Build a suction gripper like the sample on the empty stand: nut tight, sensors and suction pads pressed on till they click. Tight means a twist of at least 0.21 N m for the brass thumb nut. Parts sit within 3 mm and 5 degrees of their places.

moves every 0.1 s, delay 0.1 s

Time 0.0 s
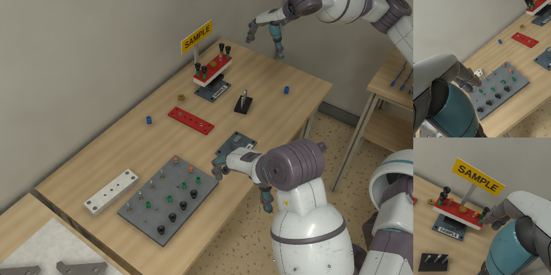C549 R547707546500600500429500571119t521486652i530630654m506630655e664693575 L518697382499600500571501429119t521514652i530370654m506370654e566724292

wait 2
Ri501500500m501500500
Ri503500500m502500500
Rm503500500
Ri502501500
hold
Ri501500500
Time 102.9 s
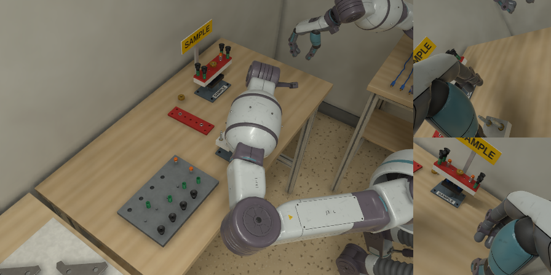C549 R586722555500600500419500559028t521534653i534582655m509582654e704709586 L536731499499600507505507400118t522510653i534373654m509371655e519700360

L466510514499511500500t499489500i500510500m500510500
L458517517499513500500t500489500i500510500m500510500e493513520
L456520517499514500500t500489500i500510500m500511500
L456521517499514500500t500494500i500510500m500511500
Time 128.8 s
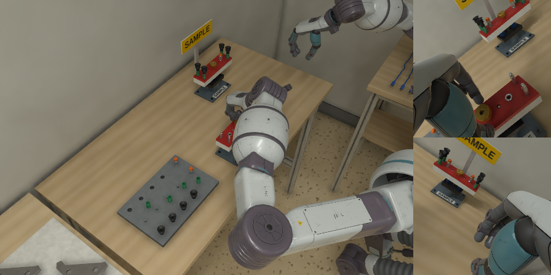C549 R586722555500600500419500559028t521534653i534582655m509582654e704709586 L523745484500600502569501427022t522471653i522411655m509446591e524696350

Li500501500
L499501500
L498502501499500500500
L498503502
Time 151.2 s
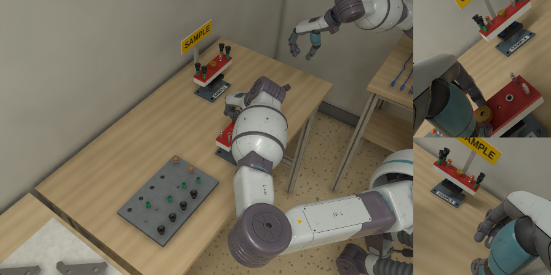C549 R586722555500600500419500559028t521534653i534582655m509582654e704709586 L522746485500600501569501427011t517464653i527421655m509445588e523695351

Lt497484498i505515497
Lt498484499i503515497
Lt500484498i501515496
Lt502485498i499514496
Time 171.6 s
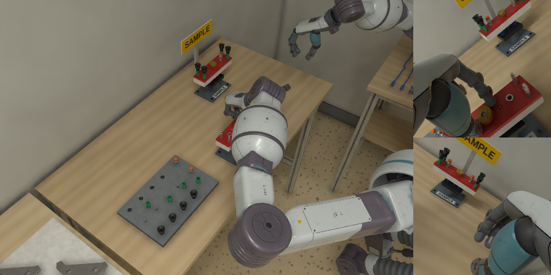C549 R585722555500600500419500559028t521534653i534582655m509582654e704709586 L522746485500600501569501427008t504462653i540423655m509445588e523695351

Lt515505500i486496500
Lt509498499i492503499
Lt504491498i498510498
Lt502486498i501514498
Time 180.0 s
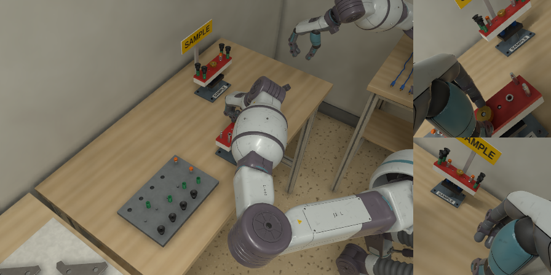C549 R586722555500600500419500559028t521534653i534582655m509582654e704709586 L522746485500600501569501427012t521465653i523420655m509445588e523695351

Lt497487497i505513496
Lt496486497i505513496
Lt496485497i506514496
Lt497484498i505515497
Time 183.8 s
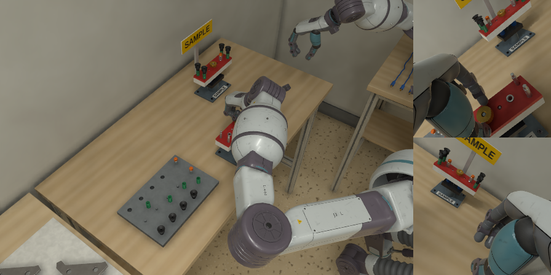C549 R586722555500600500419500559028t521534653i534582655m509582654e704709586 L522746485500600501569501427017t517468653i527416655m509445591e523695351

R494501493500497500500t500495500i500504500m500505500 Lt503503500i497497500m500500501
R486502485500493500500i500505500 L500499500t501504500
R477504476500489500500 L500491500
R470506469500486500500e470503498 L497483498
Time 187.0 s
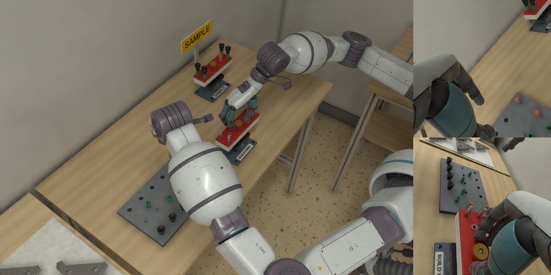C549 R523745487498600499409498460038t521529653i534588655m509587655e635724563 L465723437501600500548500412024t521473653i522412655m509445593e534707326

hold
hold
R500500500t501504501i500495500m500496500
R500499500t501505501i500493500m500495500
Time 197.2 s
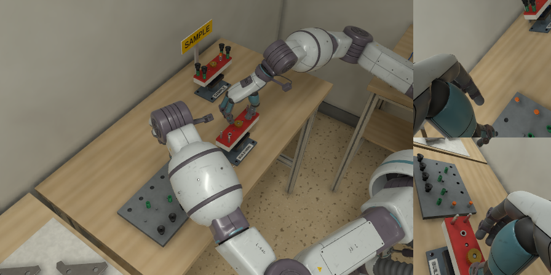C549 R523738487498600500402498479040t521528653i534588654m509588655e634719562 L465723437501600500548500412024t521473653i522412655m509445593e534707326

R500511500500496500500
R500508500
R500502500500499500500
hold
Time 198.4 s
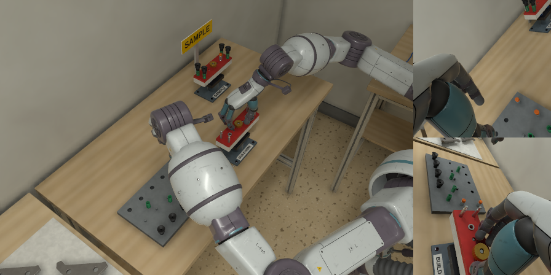C549 R523745487498600499404498473037t521529653i534587654m509587655e635724563 L465723437501600500548500412024t521473653i522412655m509445593e534707326

hold
hold
Rt500501500i500499500m500498500
Rt500504500i500496500m500495500
Rm500495500
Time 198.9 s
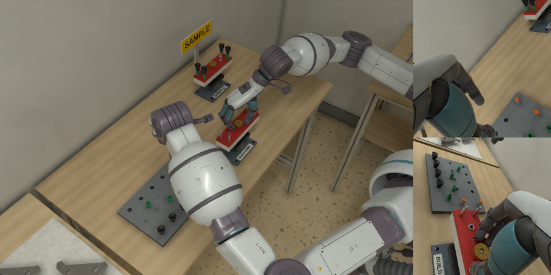C549 R523745487499600499404498473035t521530653i534586654m509585655e635724563 L465723437501600500548500412024t521473653i522412655m509445593e534707326

Rt500504500i500495500m500495500
Rt500505500i500495500m500495500
Ri500495500m500495500
Rt500505500i500495500m500499500
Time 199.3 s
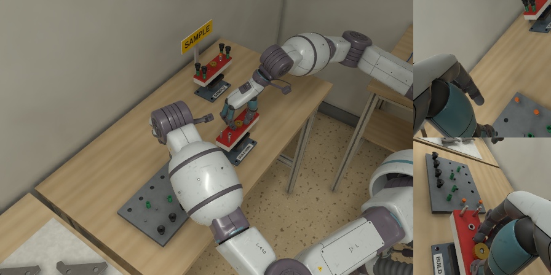C549 R523745487499600499404498473026t521533653i534580655m509579655e635724563 L465723437501600500548500412024t521473653i522412655m509445593e534707326

Rt500505500i500495500
Rt500506500i499500500
Rt501507498i499497499m500495498
R500502501t502518495i499491497m500490496
Rt503528490i498485495m499485494
Rt503530489i498484494m499484493
Rt503530489i497484495m499484494
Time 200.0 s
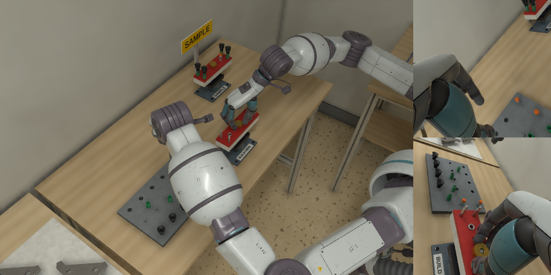C549 R523745487498600499404498473019t521538653i534577655m509578655e635724563 L465723437501600500548500412024t521473653i522412655m509445593e534707326

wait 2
Rt504530489m499484493
R500501500500502500500
R500501500500508500500
R500501499500514500500
R500501499500517500500
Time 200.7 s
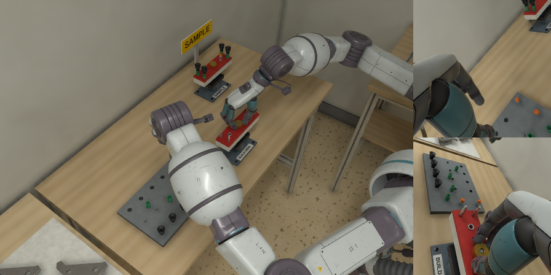C549 R523745487498600499402498480019t520538653i534576655m509578655e635723562 L465723437501600500548500412024t521473653i522412655m509445593e534707326

R499501499500517500500
R499500500500511500500
Rt510531489
hold
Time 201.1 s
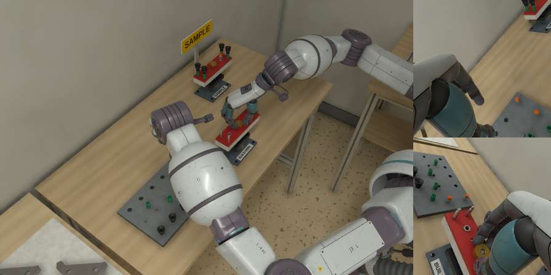C549 R523745486498600499400498499019t516537653i534575654m509578655e633721562 L465723437501600500548500412024t521473653i522412655m509445593e534707326

hold
R500501499500508500500
R500500498500515500500e494490495
R500500499501511500500t512531489m498483493
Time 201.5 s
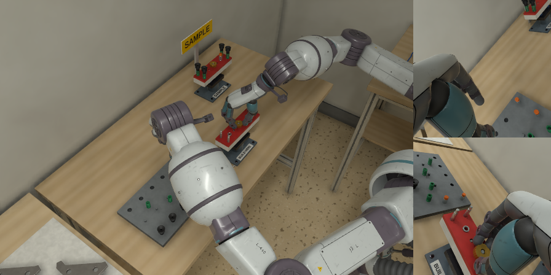C549 R523745486498600499400498509018t519538653i534574654m509579655e632719561 L465723437501600500548500412024t521473653i522412655m509445593e534707326

R500500500501504500500
hold
hold
R500500500500506500500
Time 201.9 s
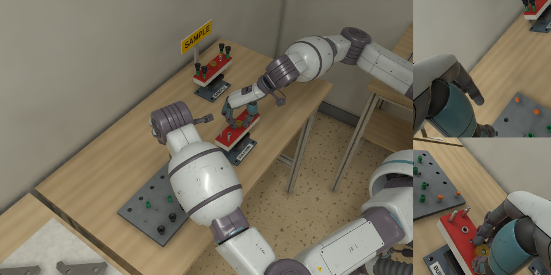C549 R523745486498600500401498512018t520538653i534573654m507579655e632718560 L465723437501600500548500412024t521473653i522412655m509445593e534707326

R500500499500511500500
R499500499500509500500
Ri498488495m500481492
hold
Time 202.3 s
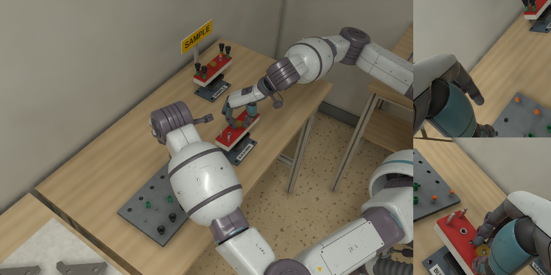C549 R522745485498600500402498522015t526540653i533571653m507579655e630718559 L465723437501600500548500412024t521473653i522412655m509445593e534707326

Rt501527490i498491496
hold
Rt498526490m500481491
Rt498520493i499494498m500485494
Rt499507498i500498499m500495498
Rt501500500i500501500m500500501
Rt500499500m500501500
hold
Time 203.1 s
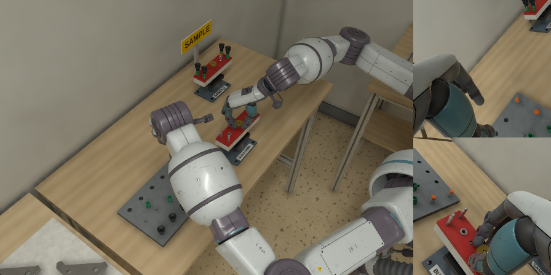C549 R522745485498600500403498522018t527539653i534573653m507581656e630717559 L465723437501600500548500412024t521473653i522412655m509445593e534707326

Rt500499500i500500499m500501500
Rt500498500i500502500m500502500
Rt498493500i500510500m500506499
Rt495490500i500515501m501509499
Rt495493500m501505499
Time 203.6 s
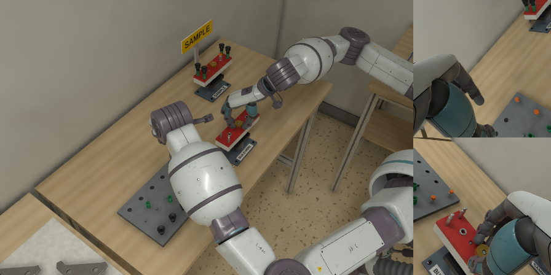C549 R522745485498600500403498523032t525532653i534582653m508587655e630717559 L465723437501600500548500412024t521473653i522412655m509445593e534707326

Ri500505501m501501500
Rm501498500
hold
Rt499500500
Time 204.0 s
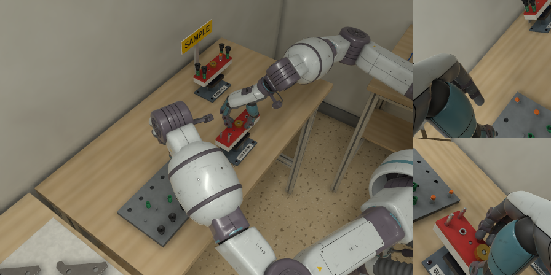C549 R522745485498600500403498523038t522529653i534587654m509587654e630717559 L465723437501600500548500412024t521473653i522412655m509445593e534707326

hold
hold
Rt500499500i500501500m500501500
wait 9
R501495500500499500500
R501486500
R500483501500495500500
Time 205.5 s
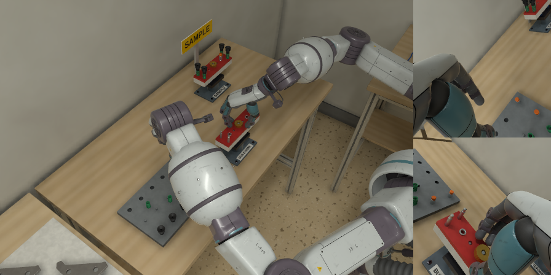C549 R523742485498600500402498522040t522528653i534588654m509588654e630716559 L465723437501600500548500412024t521473653i522412655m509445593e534707326

R500487501500489500500
R500494502500484500500e507501506
R500498502500482500500
R500499503500482500500
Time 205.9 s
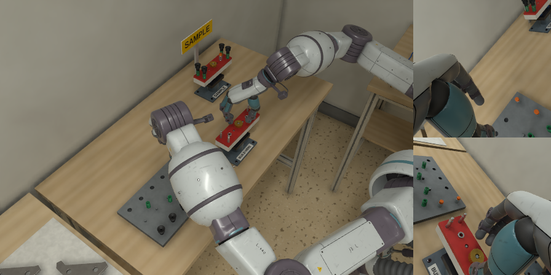C549 R523739486498600500400498501040t522528653i534588654m509588654e632716561 L465723437501600500548500412024t521473653i522412655m509445593e534707326

R500500502500482500500
R500501502500483500500
R500501502500483500500
R500504501499486500500
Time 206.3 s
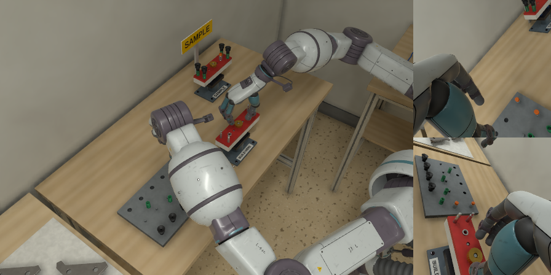C549 R523739486498600500403498474040t522528653i534588654m509588654e634720562 L465723437501600500548500412024t521473653i522412655m509445593e534707326

R500510501499491499500
R500511501500496499500
R500506500500499500500
hold
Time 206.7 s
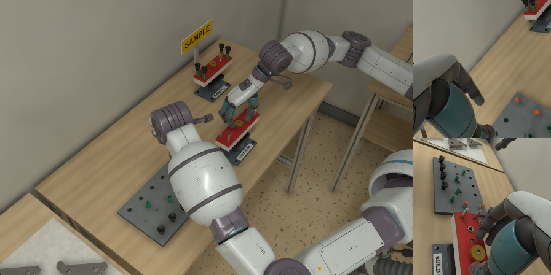C549 R523742487498600500406498466040t522528653i534588654m509588654e634724562 L465723437501600500548500412024t521473653i522412655m509445593e534707326

R501500500
hold
hold
hold
R499503500t500501500m500499500
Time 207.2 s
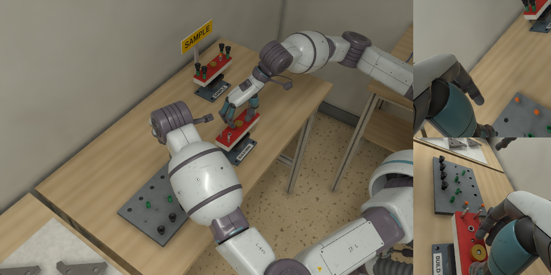C549 R523742487498600500406498466040t522528653i534588654m509588654e634724562 L465723437501600500548500412024t521473653i522412655m509445593e534707326

R498506499t500505500i500498500m500497500
R499508499t500501500i500499500m500499500e500502500
R500507500t500505499i500497499m500497499e503501502
Rt500498500i500500501m500501500
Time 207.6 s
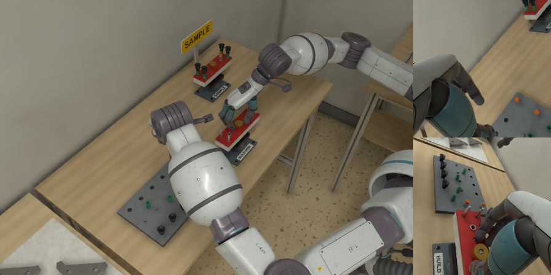C549 R523745487498600500406498466035t522531653i534587654m509586654e635725563 L465723437501600500548500412024t521473653i522412655m509445593e534707326

Ri500501500
R499501500t499497501
Rt499496501
Rt500498501i500498500m500499500
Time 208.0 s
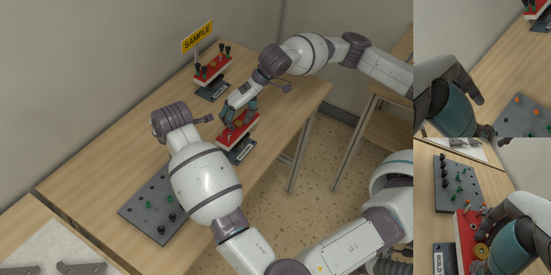C549 R522745487498600500406498466036t522530653i534587654m509587654e635725562 L465723437501600500548500412024t521473653i522412655m509445593e534707326

Rt500503500i500496500m500495500
Rt500504500
Rt500504500i500496500m500495500
Rt500504500i500496500m500495500
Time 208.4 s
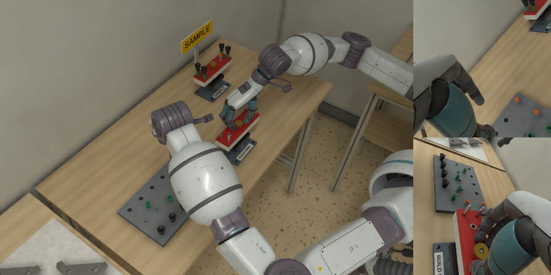C549 R523745487499600500406499466030t522532653i534583654m509582654e635725562 L465723437501600500548500412024t521473653i522412655m509445593e534707326

Rt500504500i500496500m500495500
Rt500501500i500496500m500495500
Rt500499500i500496500m500501500
Ri500496501m500501500
Rt500505499i499500500m500497499
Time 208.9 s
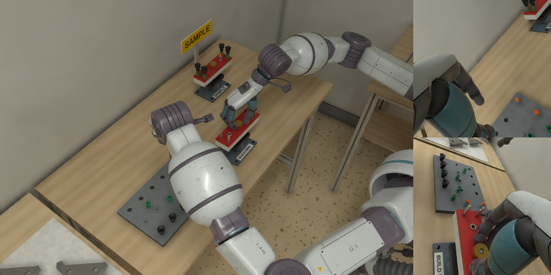C549 R522745487499600500406499466026t522532653i534578655m509579655e634725562 L465723437501600500548500412024t521473653i522412655m509445593e534707326

Rt501515496i499496498m499492497
Rt502525493i498490496m499487495
Rt503530490i498486495m499485494
hold
Rm499485493
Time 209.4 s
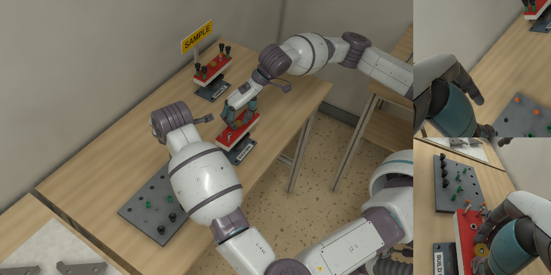C549 R523745487499600500406499466019t522537652i533577654m508577654e635725562 L465723437501600500548500412024t521473653i522412655m509445593e534707326

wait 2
R499501500499505500500
R499501500499511500500
R500501500500514501500
R500501499501514501500
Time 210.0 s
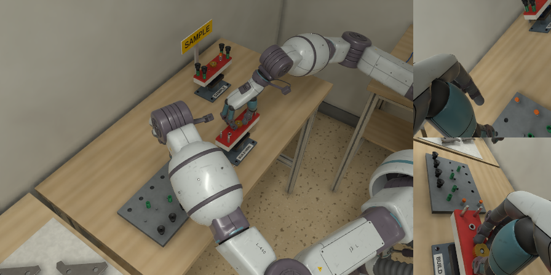C549 R523745486498600499402498478019t519537652i534576654m508577654e635724562 L465723437501600500548500412024t521473653i522412655m509445593e534707326

R500501499500513500500
R499500500500513500500
R499500500t509528490m500483493
hold
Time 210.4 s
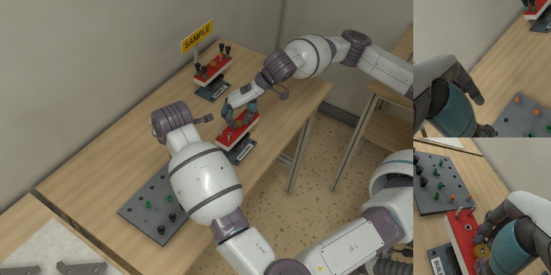C549 R523745486498600499400498494018t516538652i534576654m509578654e633722562 L465723437501600500548500412024t521473653i522412655m509445593e534707326

R500500500500501500500
Rt511528490
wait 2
R500500499500509501500t512528490e499493499
R500500499500515501500
